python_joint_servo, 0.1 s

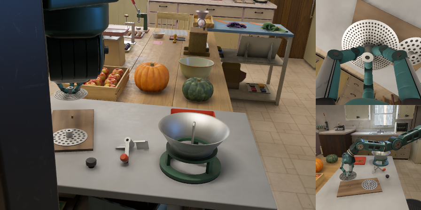R joints -46 62 39 -12 -55 -161, 569 476 940, 10 10 -99, -86 -50 -14, 18, tips 0 -18 152, 15 8 152, -15 8 153. Torso joints 637. Base. Camera -367 -418 1430, 81 43 -40, 49 -87 5
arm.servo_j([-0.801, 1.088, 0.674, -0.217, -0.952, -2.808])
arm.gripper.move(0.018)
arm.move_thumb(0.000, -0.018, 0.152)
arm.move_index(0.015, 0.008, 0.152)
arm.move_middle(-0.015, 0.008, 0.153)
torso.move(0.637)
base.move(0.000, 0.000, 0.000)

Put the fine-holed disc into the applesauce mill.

arm.servo_j([-0.802, 1.084, 0.674, -0.219, -0.950, -2.805])
arm.gripper.move(0.003)
arm.move_thumb(0.000, -0.002, 0.144)
arm.move_index(-0.004, -0.002, 0.140)
arm.move_middle(0.005, -0.006, 0.140)
torso.move(0.662)
